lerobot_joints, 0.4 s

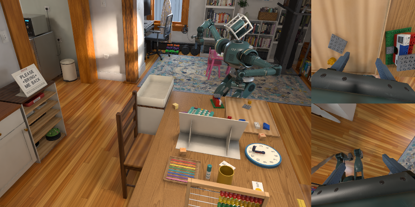R joints -7 129 31 122 -47 84 -136, 321 -266 1054, 0 0 -100, 0 -100 0, 110. L joints 94 96 -99 115 -93 85 67, 327 460 840, 0 0 -100, 74 -68 0, 78. Torso joints 303. Base. Camera 1613 1900 1768, -30 -82 -49, -94 34 1
{"right_j1.pos": -7.4, "right_j2.pos": 129.3, "right_j3.pos": 30.8, "right_j4.pos": 122.2, "right_j5.pos": -46.8, "right_j6.pos": 84.4, "right_j7.pos": -136.4, "right_grip.pos": 100, "left_j1.pos": 94.0, "left_j2.pos": 96.0, "left_j3.pos": -99.3, "left_j4.pos": 115.1, "left_j5.pos": -92.8, "left_j6.pos": 85.4, "left_j7.pos": 66.7, "left_grip.pos": 71, "t1.pos": 302.6, "forward.pos": 0.0, "left.pos": 0.0, "turn_left.pos": 0.0}

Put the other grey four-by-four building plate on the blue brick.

{"right_j1.pos": -7.5, "right_j2.pos": 129.2, "right_j3.pos": 30.7, "right_j4.pos": 122.4, "right_j5.pos": -47.0, "right_j6.pos": 84.2, "right_j7.pos": -136.3, "right_grip.pos": 100, "left_j1.pos": 96.1, "left_j2.pos": 109.5, "left_j3.pos": -105.7, "left_j4.pos": 115.1, "left_j5.pos": -96.3, "left_j6.pos": 82.0, "left_j7.pos": 41.1, "left_grip.pos": 71, "t1.pos": 303.7, "forward.pos": -0.1, "left.pos": -0.1, "turn_left.pos": 0.0}
